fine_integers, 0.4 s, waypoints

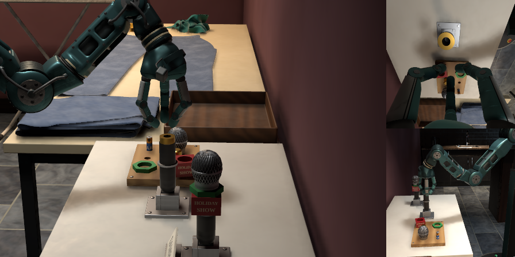R 577 -103 178, 0 0 -100, -62 78 0, 22, tips 0 -19 152, 17 10 152, -17 10 152. Base. Camera 157 -1304 605, 35 87 -33, 93 -37 1
57679,-10319,17774,-10367,29629,-18,2217,0,-1948,15189,1679,970,15199,-1669,964,15210,0,0,0

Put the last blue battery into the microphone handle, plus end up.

60283,3645,12862,-6302,30783,-65,2295,0,-2048,15189,1701,951,15200,-1731,968,15213,1,0,-1
